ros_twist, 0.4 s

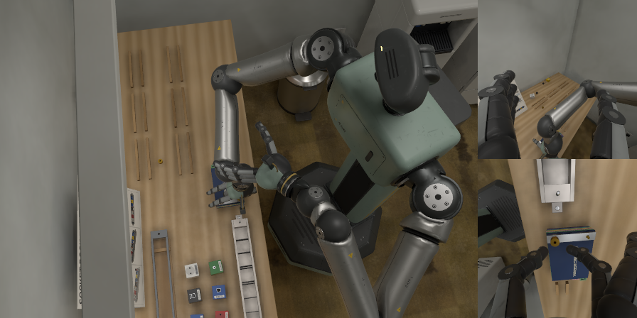R 422 -127 88, 5 -2 -100, 95 -32 6, 28, tips 0 -24 145, 23 102 129, 0 22 147, -23 103 129. L 425 -104 622, 31 -92 -24, -94 -33 4, 126, tips 0 76 145, 23 -74 147, 0 -74 147, -23 -74 147. Base. Camera 630 276 1758, -16 -30 -94, -88 48 -1

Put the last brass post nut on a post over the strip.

right_twist: {linear: {x: -0.003, y: -0.003, z: 0.001}, angular: {x: 0.00, y: 0.00, z: 0.00}}
right_gripper: {position: 0.028}
right_thumb: {thumb_x: 0.000, thumb_y: 0.000, thumb_z: 0.000}
right_index: {index_x: 0.000, index_y: 0.000, index_z: 0.000}
right_middle: {middle_x: 0.000, middle_y: 0.000, middle_z: 0.000}
right_ring: {ring_x: 0.000, ring_y: 0.000, ring_z: 0.000}
left_twist: {linear: {x: -0.005, y: -0.004, z: 0.001}, angular: {x: 0.00, y: -0.01, z: 0.00}}
left_gripper: {position: 0.126}
left_thumb: {thumb_x: 0.000, thumb_y: 0.000, thumb_z: 0.000}
left_index: {index_x: 0.000, index_y: 0.000, index_z: 0.000}
left_middle: {middle_x: 0.000, middle_y: 0.000, middle_z: 0.000}
left_ring: {ring_x: 0.000, ring_y: 0.000, ring_z: 0.000}
cmd_vel: {linear: {x: -0.068, y: -0.179}, angular: {z: 0.345}}
